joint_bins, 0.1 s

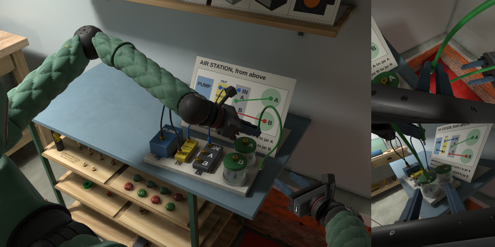R joints -12 113 -13 113 29 50 -125, 652 -454 177, 38 91 -16, 92 -38 0, 43. L joints 107 11 -95 110 -135 57 78, 694 -319 267, 64 -58 -50, -68 -74 0, 11. Torso joints 531. Base. Camera -58 -732 941, 59 54 -60, 65 -76 -5

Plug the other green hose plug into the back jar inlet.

125 130 132 131 128 123 129 100 128 128 128 128 128 128 128 0 128 128 128 128
